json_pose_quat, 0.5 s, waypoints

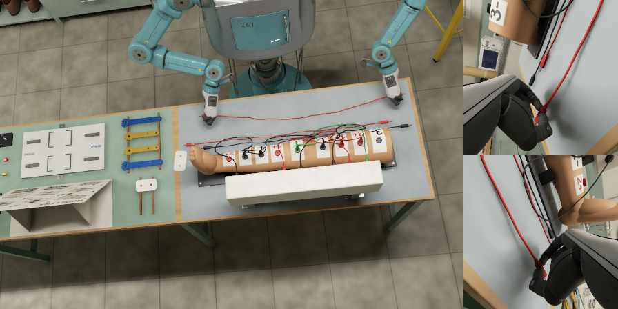R 291 -263 15, 0 -45 -89, 100 -1 0, 1, tips 17 35 106, 18 57 108, 7 44 64. L 308 492 16, 1 45 -89, -100 1 -1, 1, tips 18 -35 106, 19 -57 108, 6 -45 65. Base. Camera 1070 14 1808, -32 -10 -94, 8 99 -13
{"right": {"position": [0.291, -0.263, 0.015], "rotation": [0.166, 0.690, 0.685, -0.165], "gripper": 0.001, "thumb": [0.017, 0.035, 0.106], "index": [0.018, 0.057, 0.108], "middle": [0.007, 0.044, 0.064]}, "left": {"position": [0.308, 0.492, 0.016], "rotation": [0.169, -0.685, 0.690, 0.162], "gripper": 0.001, "thumb": [0.018, -0.035, 0.106], "index": [0.019, -0.057, 0.108], "middle": [0.006, -0.045, 0.065]}, "base": [0.000, 0.000, 0.000]}

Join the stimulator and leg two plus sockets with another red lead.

{"right": {"position": [0.263, -0.260, 0.038], "rotation": [0.148, 0.730, 0.657, -0.119], "gripper": 0.000, "thumb": [0.018, 0.037, 0.105], "index": [0.018, 0.055, 0.106]}, "left": {"position": [0.256, 0.472, 0.044], "rotation": [0.170, -0.654, 0.721, 0.155], "gripper": 0.000, "thumb": [0.018, -0.037, 0.105], "index": [0.019, -0.054, 0.106]}}
